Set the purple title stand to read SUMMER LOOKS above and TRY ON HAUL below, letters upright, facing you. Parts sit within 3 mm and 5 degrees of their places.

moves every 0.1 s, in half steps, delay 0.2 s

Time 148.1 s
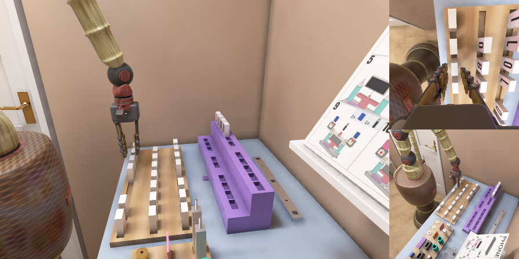C522 R440602450500600500599500512031e402439423

R499540497502500501481
R499526497
R499514497
hold
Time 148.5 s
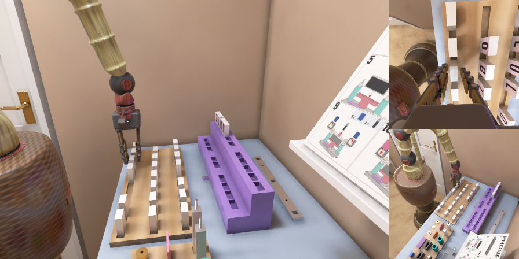C522 R440610450500600500599500512031e407445427

hold
hold
hold
R498502499
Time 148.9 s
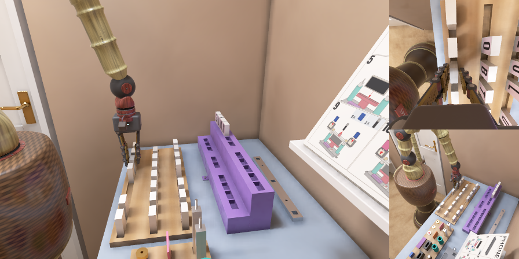C522 R441611450500600500599500512025e408446427

hold
hold
hold
R499478497
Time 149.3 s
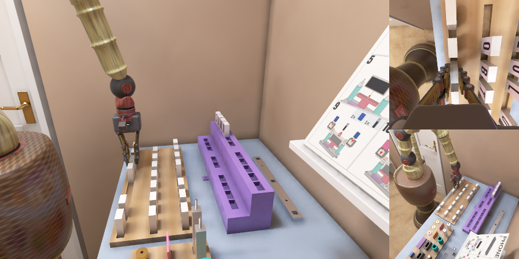C522 R440611450500600500599500512017e408446428

R504454497
R524434501
R547432501
R574434504
R591440506
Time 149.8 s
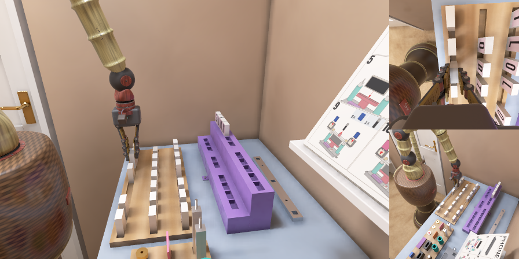C522 R442604450500600501599500512017e404441424

R602450507
R606458509
R608462508
R608466508
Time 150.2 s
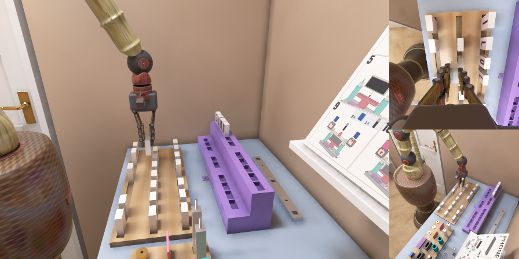C522 R459591451499600501599501512017e406438421

R609468506
R609468506
R610466509
R610468509
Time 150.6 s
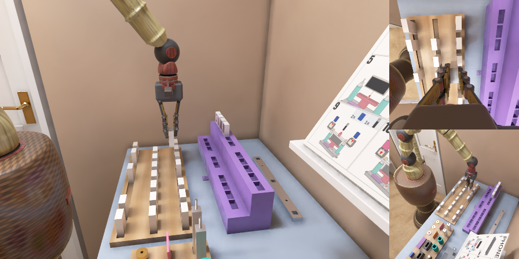C522 R478585453499600500599501512017e415441421

R610470509
R611474507
R611478507
R608488508
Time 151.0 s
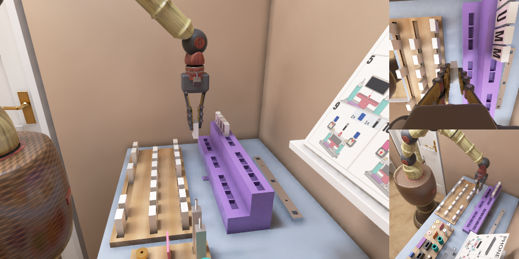C522 R501578454499600500599501512017e426447422

R596506506
R578522506
R547532504
R522532500
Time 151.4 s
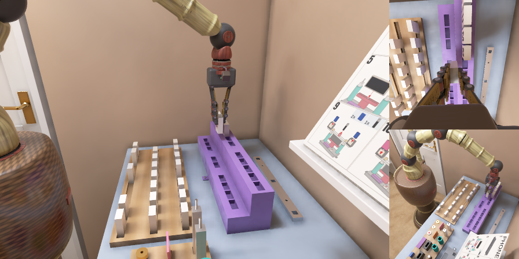C522 R525575456499600500599501512017e438458424

R504522497
hold
R498502499
hold
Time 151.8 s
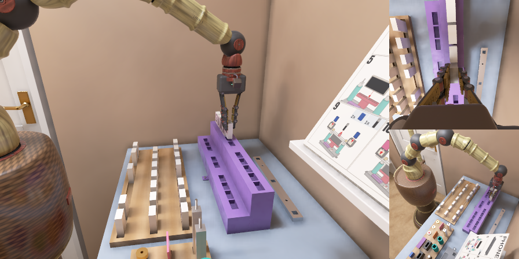C522 R532581456499600500599501512017e444465425

hold
hold
R498502499
R498506499
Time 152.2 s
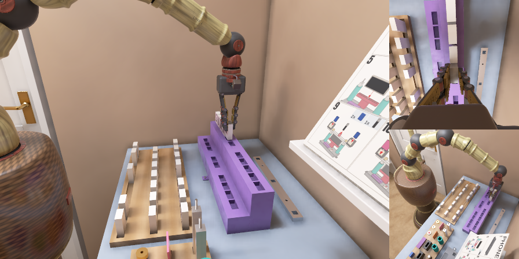C522 R532581457500600500599500512017e444465425

R498510499
R496512498
R497512496
R497514496
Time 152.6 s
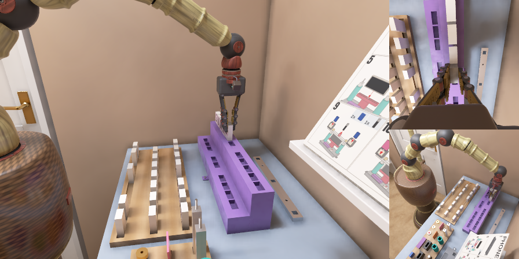C522 R532582457500600500599500512017e444466425

R499516497
R498516499
hold
hold
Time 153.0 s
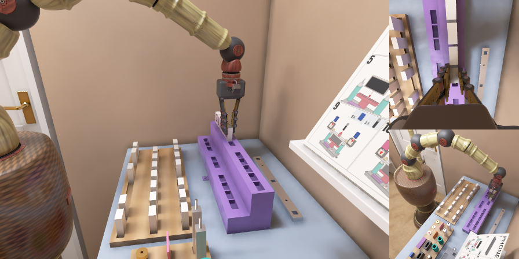C522 R532585457500600500599500512017e445467425

hold
hold
R498502499500500500510
R498502499500500500508
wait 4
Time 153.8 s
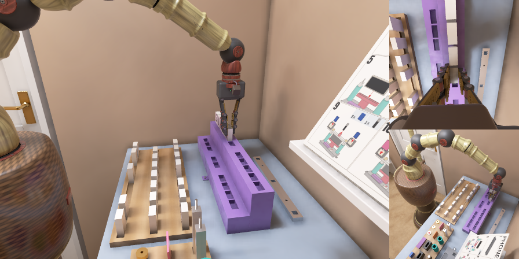C522 R532586457500600500599500512017e445467425

hold
hold
R497476496
R497452496
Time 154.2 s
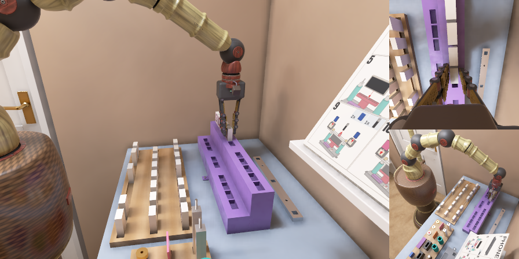C522 R532586457500600500599500512025e445468425

R494436490
R485446481500500500506
R467468454
R447488428
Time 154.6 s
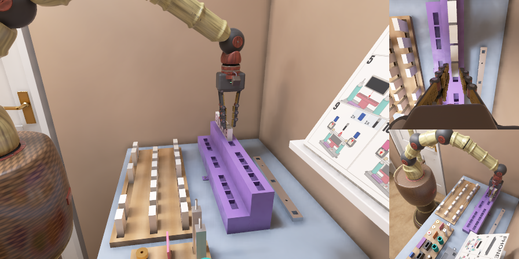C522 R531577456500600500599500512025e443463424

R432504409
R428510408
R428518408
R430522408
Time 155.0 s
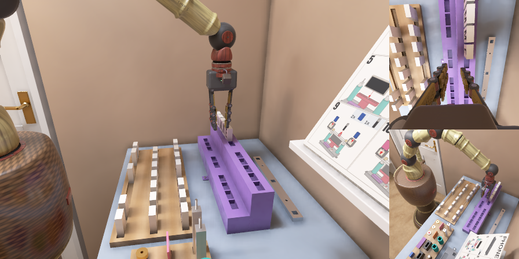C522 R523575444501600501599499512031e435453417

R430522408
R431522407
R429524406
R430524408
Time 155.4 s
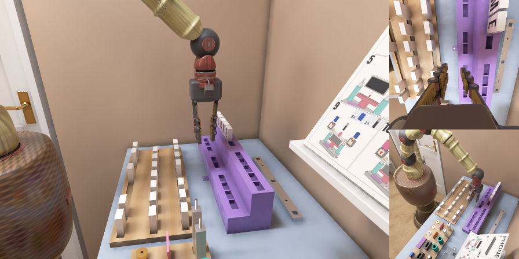C522 R509578426501600501599499512031e427446408

R430524408
R430524408
R430526408
R431528411
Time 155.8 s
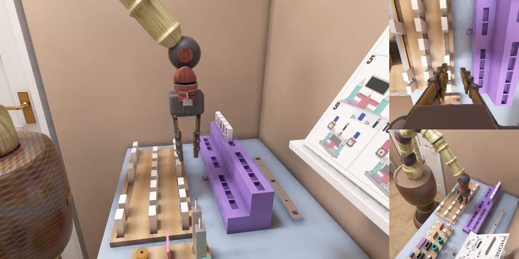C522 R493584405501600501599499512031e420441400

R432534412
R433542415
R442552424
R453556438
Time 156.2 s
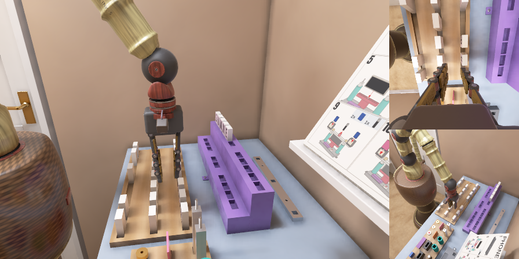C522 R479590388500600501599500512031e415439392

R469552460
R483542480
R494524495
Re524500501
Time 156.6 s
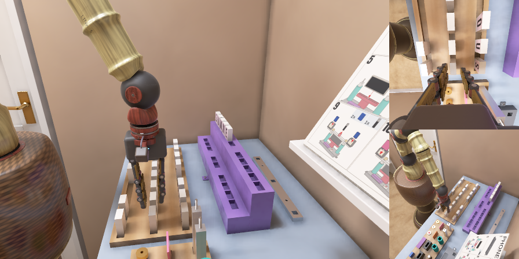C522 R471599377500600501599500512031e416442385

R500502500
hold
hold
hold
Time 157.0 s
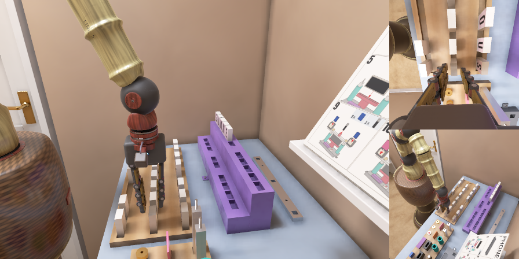C522 R471602376500600500599500512031e419443384

hold
R499500502
hold
R497502501
R497502501
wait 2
R496520498
R496538498
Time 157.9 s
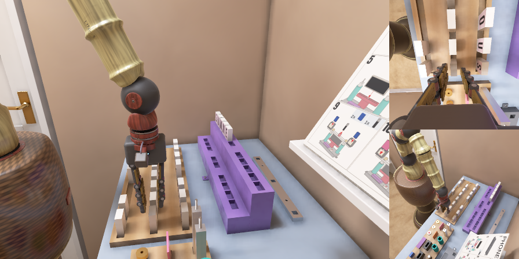C522 R471602377500600500599500512031e419443385

R496548500
R500538500498500499481
R497528501
R498516499
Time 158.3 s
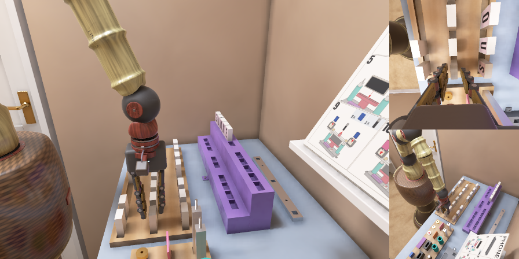C522 R471608376500600500599500512031e423447384

hold
hold
hold
hold
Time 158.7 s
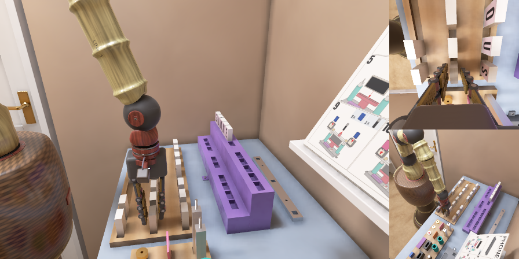C522 R471612376500600500599500512027e425449384

hold
hold
hold
R497474501
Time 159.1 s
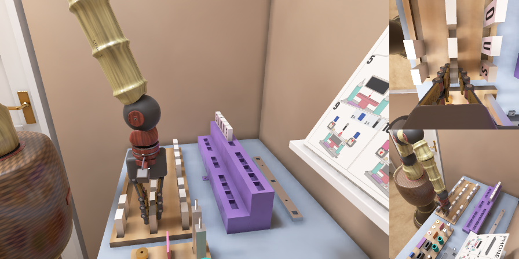C522 R471612376500600500599500512017e425449384

R499444502
R504420506
R508416515
R527418531
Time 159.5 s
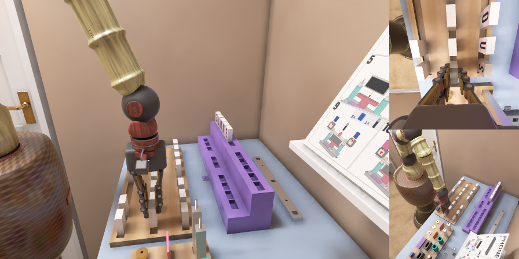C522 R471607376500600499599500512017e421446384

R543426549
R557440565
R568450577
R574464584
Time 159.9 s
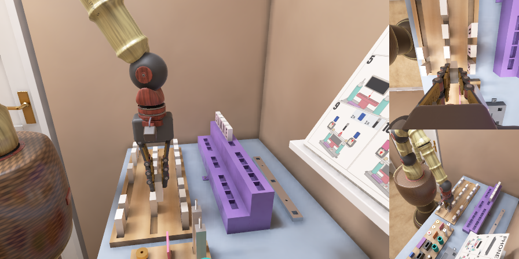C522 R477589384500600499599500512017e414438389

R576474588
R576482588
R576486588
R578488589
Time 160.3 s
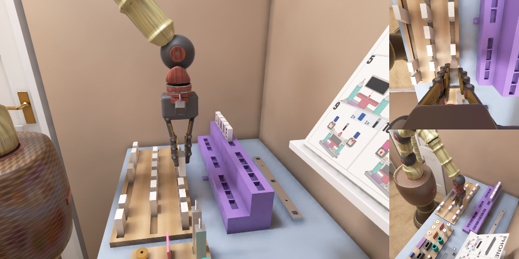C522 R492582400499600499599501512017e418438396

R578490589
R578488589
R576490588
R579490587
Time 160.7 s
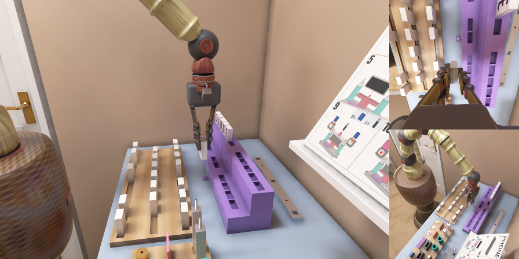C522 R506579416499600499599501512017e427444405

R577496586
R576500584
R568508577
R548518556
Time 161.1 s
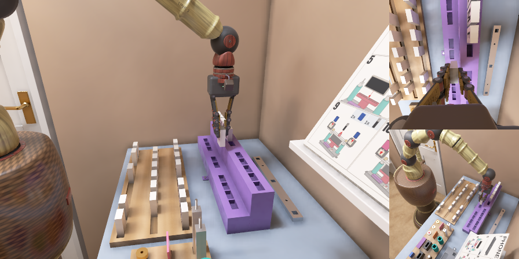C522 R524577436499600499599501512017e436453413

R525526531
R507518508
R502506501
hold
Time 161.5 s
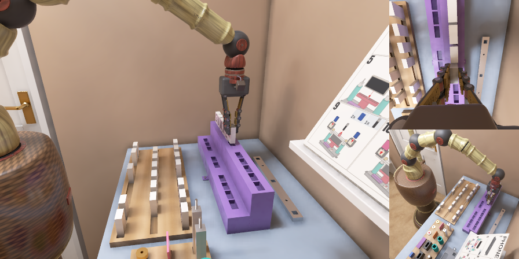C522 R533580446499600499599501512017e444463420

hold
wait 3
R497500496
hold
R497500496
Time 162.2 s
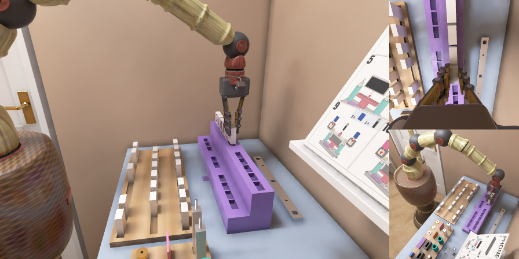C522 R533581446500600499599500512017e444463420

hold
hold
R499504497
R499508497
R497512496
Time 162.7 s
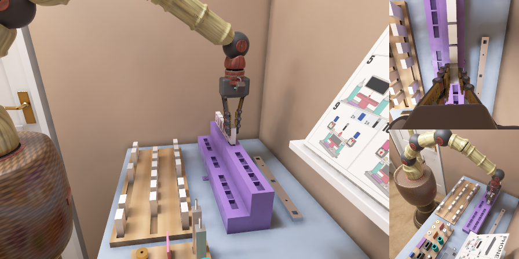C522 R533581446500600499599500512017e444463420

R498512499
R498514499
R498516499
R498516499
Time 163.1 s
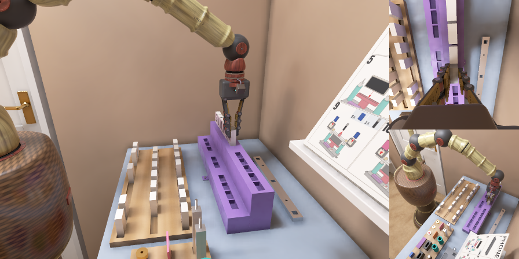C522 R533583446500600500599500512017e445464420

R498512499
hold
hold
R496502498500500500510
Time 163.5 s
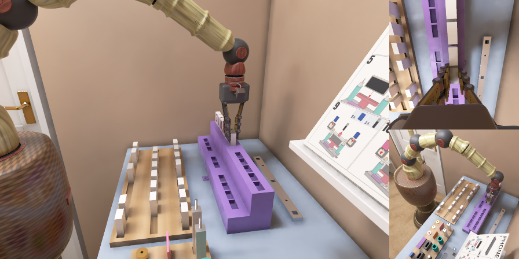C522 R533586446500600499599500512017e446466420

R497502496500500500508
hold
R498502499
hold
hold
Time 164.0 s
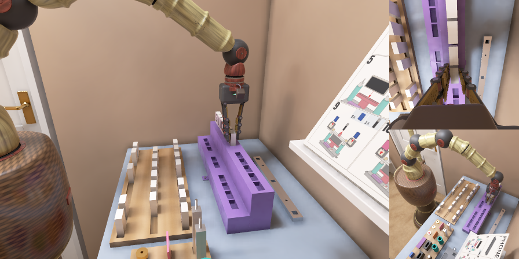C522 R533586446500600499599500512023e446466420

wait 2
R499476497
R496450498
R493428501
R481434506500500500506
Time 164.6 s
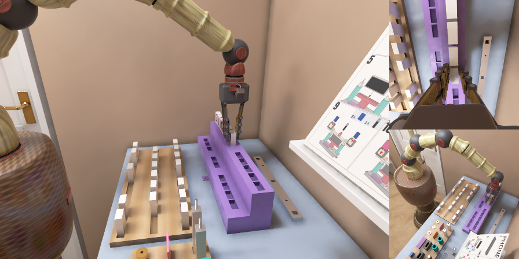C522 R533585446500600499599500512025e445465420

R458454517
R432480528
R411506538
R403522541
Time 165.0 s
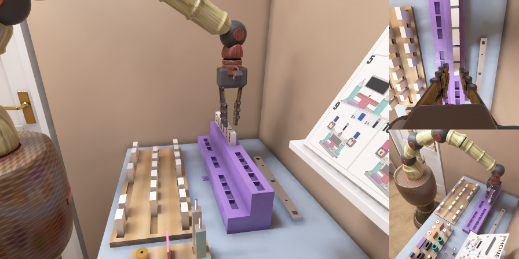C522 R531573447501600500599500512025e439457420

R401538542
R403542541
R406546540
R407550538
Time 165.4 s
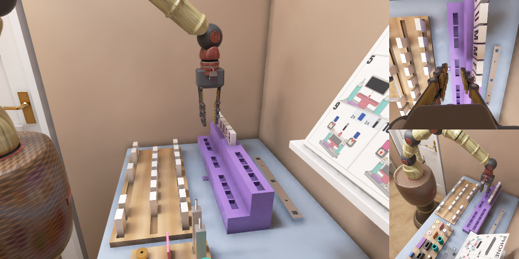C522 R512576456501600499599499512031e430450423

R409556537
R415562535
R427568530
R441570524502500501500
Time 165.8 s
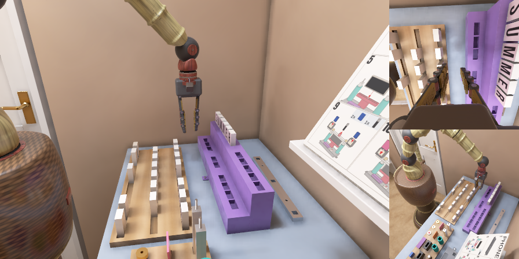C522 R496584463501600499599499512031e423448428

R461560514
R479544505
R493522501
hold
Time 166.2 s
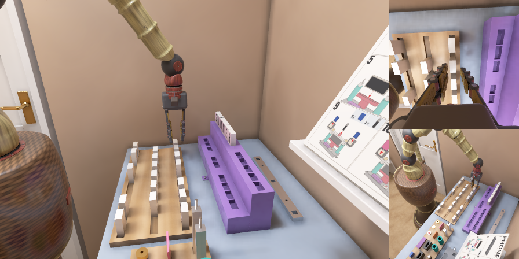C522 R481599469500600499599500512031e422452433

hold
hold
R502520496
R502538496
R500550496
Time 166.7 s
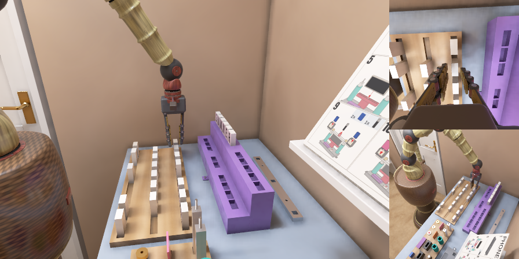C522 R480602470500600500599500512031e423453434

R501540498503500499481
R499526497
R499512497
R498506499
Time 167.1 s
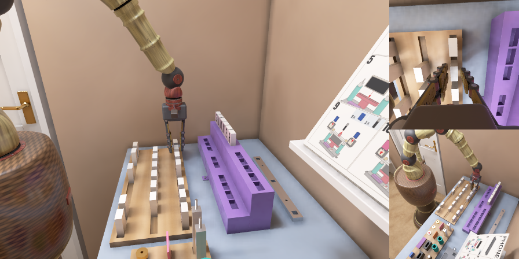C522 R481610470500600500599500512031e426458436

R498504499
hold
hold
hold
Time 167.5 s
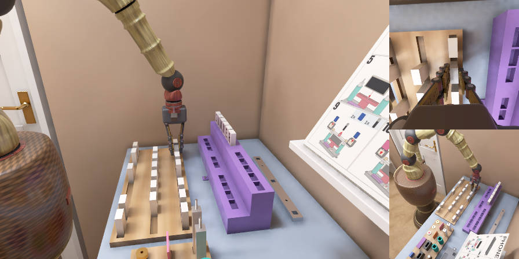C522 R481612470500600501599500512018e427459436

hold
hold
R499472497
R500442496
R506416492
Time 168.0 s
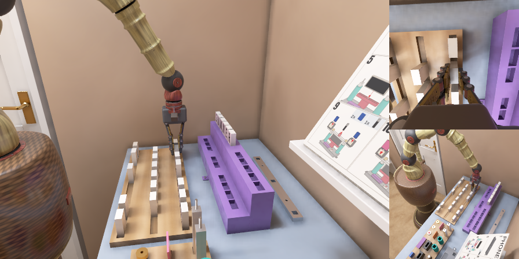C522 R481612470500600501599500512017e427459436

R514412485
R532416472
R551424456
R568438440
